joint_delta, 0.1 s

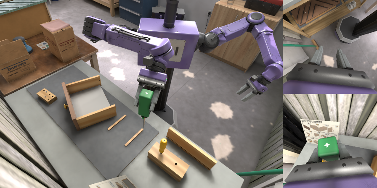R joints 126 26 76 95 37 99 54, 625 -100 1167, 79 -22 -57, -27 -96 0, 46. L joints 53 125 111 119 105 84 -117, 294 464 916, 7 -42 -91, -99 -17 0, 45. Torso joints 697. Base. Camera 990 -100 1624, -67 -2 -74, -8 100 4

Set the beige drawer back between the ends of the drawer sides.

R501501500502500501500490 L501501499501500499500500 B501500434
